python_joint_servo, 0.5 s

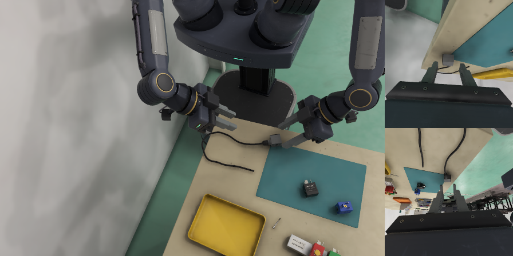R joints -33 60 -11 62 38 71 74, 487 182 981, -30 61 -73, -87 -49 -5, 28. L joints 26 26 -15 110 47 50 44, 429 314 893, 36 -59 -72, 87 50 2, 49. Torso joints 500. Camera 828 384 1648, -36 -37 -86, -46 87 -18
right.servo_j([-0.584, 1.056, -0.194, 1.078, 0.657, 1.234, 1.285])
right.gripper.move(0.028)
left.servo_j([0.458, 0.446, -0.262, 1.914, 0.814, 0.881, 0.762])
left.gripper.move(0.049)
torso.move(0.500)

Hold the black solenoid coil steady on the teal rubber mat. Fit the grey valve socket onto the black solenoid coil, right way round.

left.servo_j([0.339, 0.394, -0.307, 1.814, 0.542, 0.887, 0.786])
